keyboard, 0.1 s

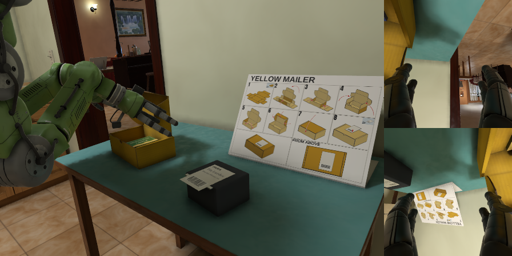R -102 223 811, 75 61 24, -31 0 95, 126, tips 18 -74 147, 18 79 144, -18 74 146, -18 -74 147. L -347 223 1127, 42 61 67, -85 0 53, 126, tips 18 74 147, 18 -78 145, -18 -74 147, -18 74 147. Base. Camera 388, -2 29 96, 100 8 0

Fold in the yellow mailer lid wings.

R> a6 w7 index 0 -2 1 L> d5 s7
